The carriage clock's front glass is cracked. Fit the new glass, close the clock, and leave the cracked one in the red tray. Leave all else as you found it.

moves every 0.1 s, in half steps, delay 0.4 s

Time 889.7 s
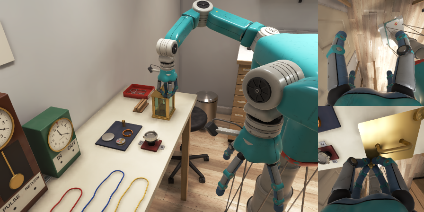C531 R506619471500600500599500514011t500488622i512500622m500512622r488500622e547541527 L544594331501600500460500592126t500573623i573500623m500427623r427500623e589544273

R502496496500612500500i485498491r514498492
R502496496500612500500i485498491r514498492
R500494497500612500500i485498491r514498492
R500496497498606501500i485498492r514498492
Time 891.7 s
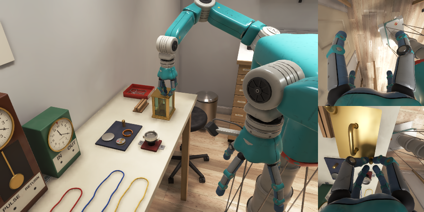C531 R506616471500600500562500422017t500485622i515500622m500515622r486500622e548535524 L544594330501600500460500592126t500573623i573500623m500427623r427500623e589544273

R501498502501380502500
R503498500500380500500
R502498499500380500500
R500498500500380500500e498508501
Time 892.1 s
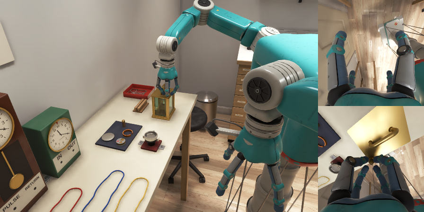C531 R506616471500600500600500499020t500483623i517500623m500517623r484500623e548540526 L544594331501600500460500592126t500573623i573500623m500427623r427500623e589544273

R503496500500382500500
R503496500500382500500
R503498500501380502500
R500498500501380502500
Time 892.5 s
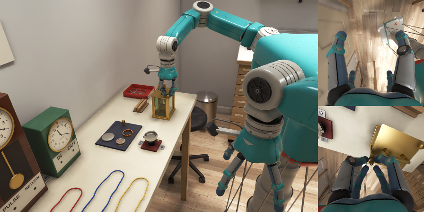C531 R506616471500600500571500570020t500483623i517500623m500517623r484500623e548542528 L544594330501600500460500592126t500573623i573500623m500427623r427500623e589544273

R500498500500380500500
R503498500500380500500e498508501
R503498500500382500500
R502496499500382500500
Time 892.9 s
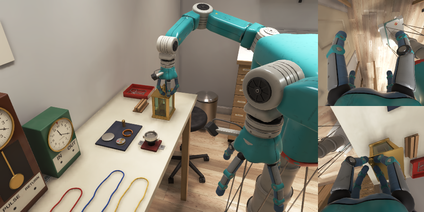C531 R506616471500600500479500598020t500483623i517500623m500517623r484500623e548545529 L544594331501600500460500592126t500573623i573500623m500427623r427500623e589544273

R500498500500380500500
R501500502501380502500e500508503
R503500500501380502500
R502502499500380500500
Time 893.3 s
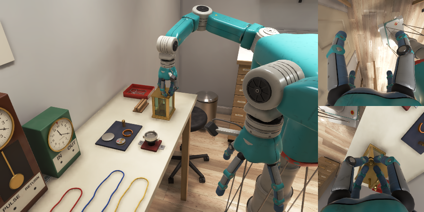C531 R506616471500600500411500545020t500483623i517500623m500517623r484500623e548547530 L544594330501600500460500592126t500573623i573500623m500427623r427500623e589544273

R502504499502390499500
R501502502503430500500
R503500500500474500500
R503498500
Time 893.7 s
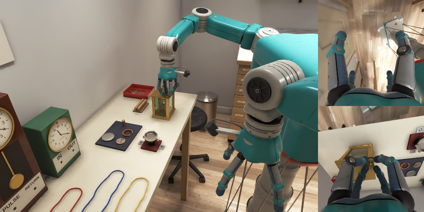C531 R506616471500600500409500458020t500483623i517500623m500517623r484500623e548549530 L544594330501600500460500592126t500573623i573500623m500427623r427500623e589544273

hold
Rt500504500i496500500m500496500r504500500
R502498499500502500500t500505500i495500500m500495500r505500500
R502498499500504500500t500505500i495500500r505500500
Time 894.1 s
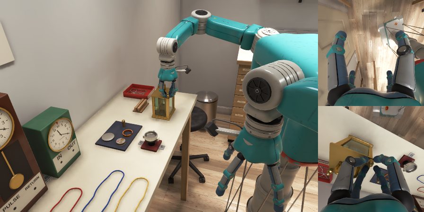C531 R507617471500600500435500424020t500483623i517500623m500517623r484500623e547552531 L544594330501600500460500592126t500573623i573500623m500427623r427500623e589544273

R502496499500508500500t500505500i495500500m500495500r505500500e500492497
R500496500500516500500t500500499i495500500m500495500r501500500
R500498500501554502500t500499500i495500500m500495500
R502498499500596500500t500501499i499500499m500498499r502500499
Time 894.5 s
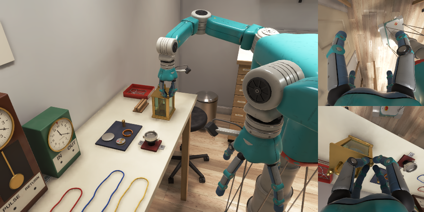C531 R506617471500600500434500425015t500486623i515500623m500515623r486500623e547552531 L544594330501600500460500592126t500573623i573500623m500427623r427500623e589544273

R503500500500616500500t500507497i494500496m500495496r508500496
R502500503500618500500t500508497i492500495m500492495r511500495e502488499
R503500500500618500500
R503500500498620501500t500507497i491500495m500491495r510500495
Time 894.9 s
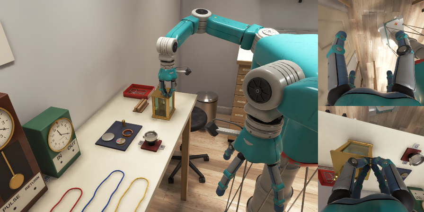C531 R506617471500600500415500448009t500487623i510500624m500510624r488500624e547550530 L544594330501600500460500592126t500573623i573500623m500427623r427500623e589544273

R503500500498620501500t500507496i490500494m500489494r511500494
R502500499499618498500t500508496i488500494m500488494r512500494e499486493
R502500499499618498500t500509495i487500493m500487493r513500493
R503500498498620501500t500510494i486500492m500486492r514500492
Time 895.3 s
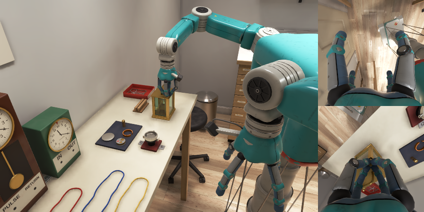C531 R506617471500600500406500533006t500490623i509500622m500509622r490500623e547548529 L545594330501600500460500592126t500573623i573500623m500427623r427500623e589544273

R503500498498620501500t500511494i485501491m500485491r516501491
R503500498500618500500
R503500498500618500500e499488493
R502500496498620501500
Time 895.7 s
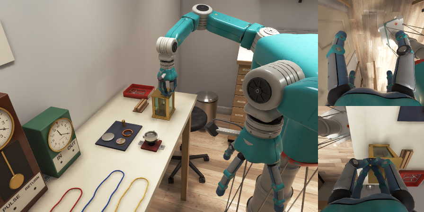C531 R506617471500600500466500594005t500490623i509500622m500509622r490500623e547546529 L545594330501600500460500592126t500573623i573500623m500427623r427500623e589544273

R502500496498620501500
R502500496497618500500e499488493
R502500496497618500500
R502500496500620500500i485501491m501485491r515501491
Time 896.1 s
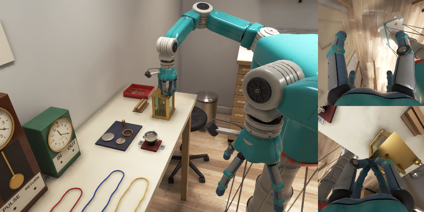C531 R506617472500600501542499591005t500491623i509500622m500509622r490500623e548544528 L544594331501600500460500592126t500573623i573500623m500427623r427500623e589544273

R500500497500620500500i485501491m501485491r515501491
R500500497498618501500i486502491m501485491r515502491e500484490
R500500497498618501500i486502491m501485491r515502491
R499500496498618501500i486502491m501485491r515502491
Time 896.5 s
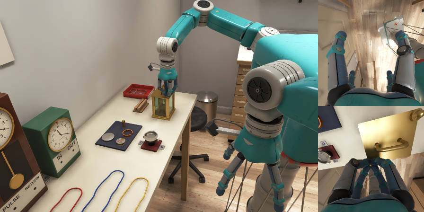C531 R507617472500600500599500513005t500491623i509500622m500509622r490500623e548541527 L545594331500600500460500592126t500573623i573500623m500427623r427500623e589544273

R499500496500620500500i485502491m502485491r515502491
R500500497500620500500i485502492m502486492r515502492
R500498497498618501500i485502491m502486491r515502491e500480487
R500498497498610501500i485502491m502485491r515502491
